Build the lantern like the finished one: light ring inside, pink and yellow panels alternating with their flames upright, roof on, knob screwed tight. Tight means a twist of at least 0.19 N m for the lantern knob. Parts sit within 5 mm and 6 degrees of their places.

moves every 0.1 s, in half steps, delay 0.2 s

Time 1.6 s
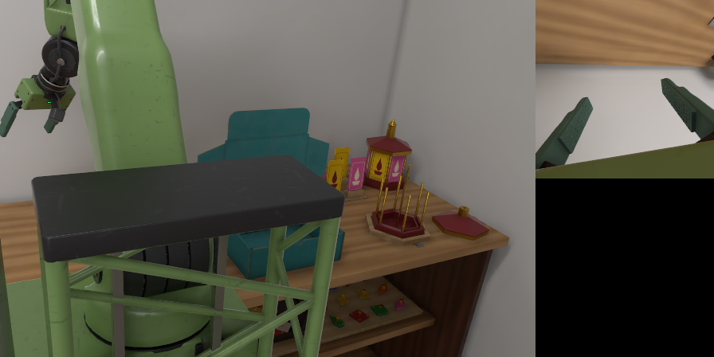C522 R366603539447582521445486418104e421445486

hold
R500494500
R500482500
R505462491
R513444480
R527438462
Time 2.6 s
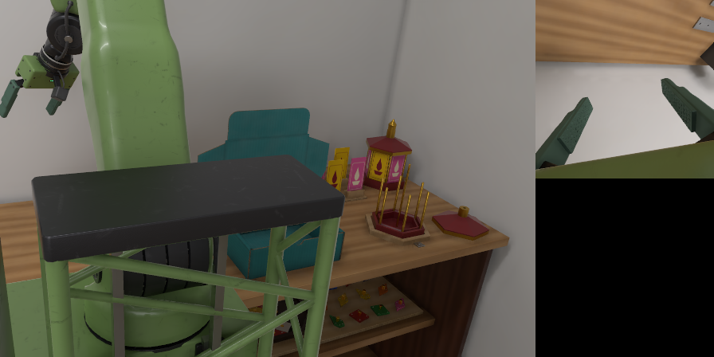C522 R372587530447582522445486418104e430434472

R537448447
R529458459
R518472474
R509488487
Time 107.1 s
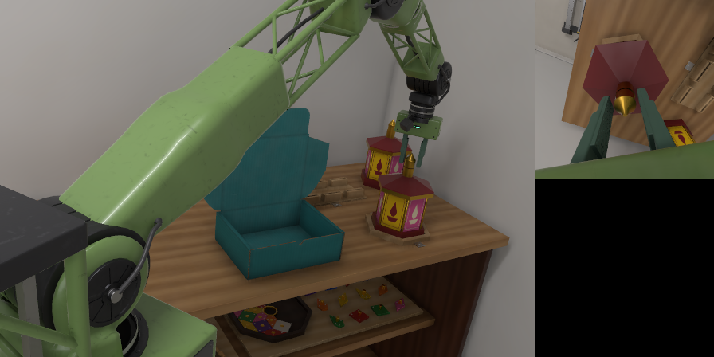C522 R605620582500600500407500537035e544502501

R500500500500418500500
R500500500502418501500
R500500500502418501500
R502498501500418500500
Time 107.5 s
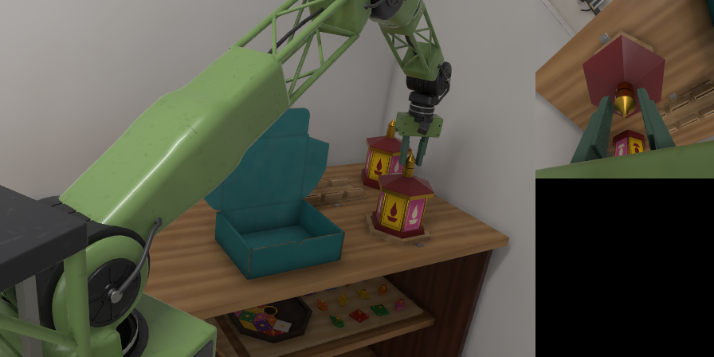C522 R605620582500600500402500479035e544502501

R499500502500418500500
R500500500500418500500
R501500498500418500500
R500500500500418500500
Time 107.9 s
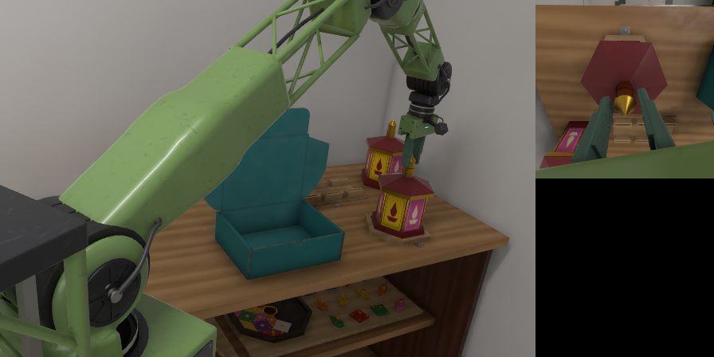C522 R605620582499600500433499426035e544503501

R499500502500420500500
R500500500500420500500
R500500500502418501500
R500500500502418501500
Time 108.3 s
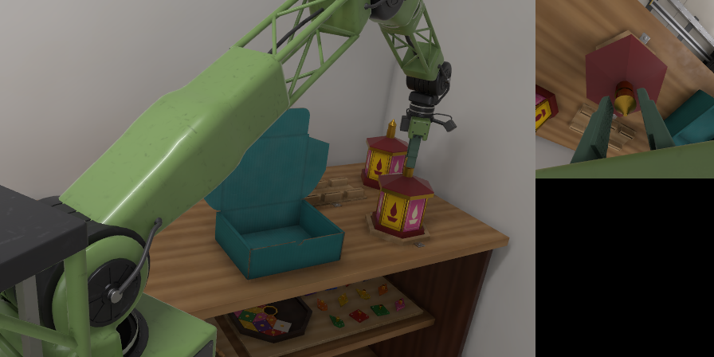C522 R605620582500600500488500401035e544503501

R500500500500418500500
R500500500500418500500
R500500500500418500500
R501500498501418498500
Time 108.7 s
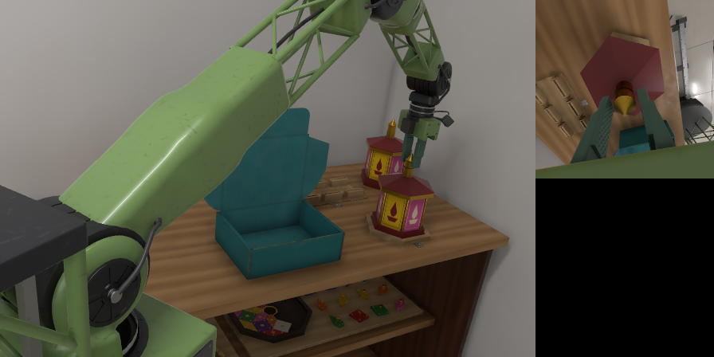C522 R605620582499600500548500412035e544502501

R500500500500418500500
R500500500500418500500
R500500500500418500500
R500498500500420500500
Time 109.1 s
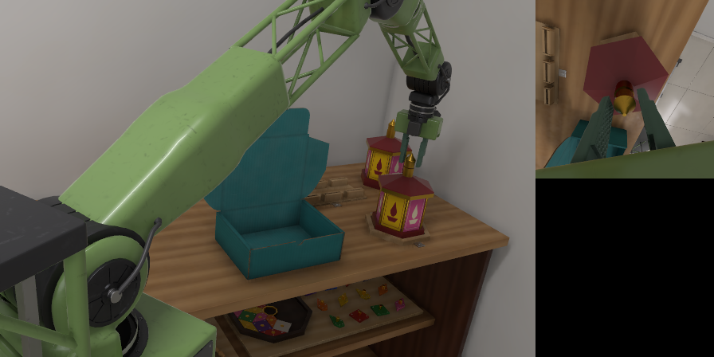C522 R605620582500600500590500457035e544502501

R500500500500420500500
R500502500500418500500
R500500500500418500500
R500500500500418500500
